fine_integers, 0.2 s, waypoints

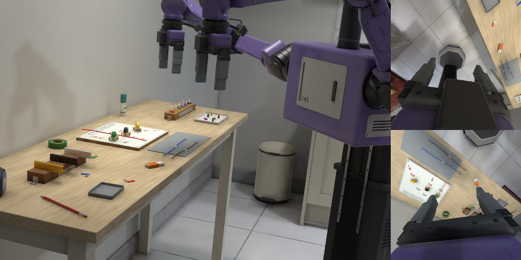R 410 -421 1096, 0 0 -100, 0 100 0, 94. L 489 4 1127, 0 0 -100, 0 -100 0, 94. Camera 1177 1253 1353, -45 -86 -24, -89 45 8
40954,-42078,109629,4,31413,5,9400,48887,406,112671,31411,-7,5,9400

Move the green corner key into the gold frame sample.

40963,-42099,106664,-2,31412,3,9400,48897,384,109713,31414,-14,-1,9400
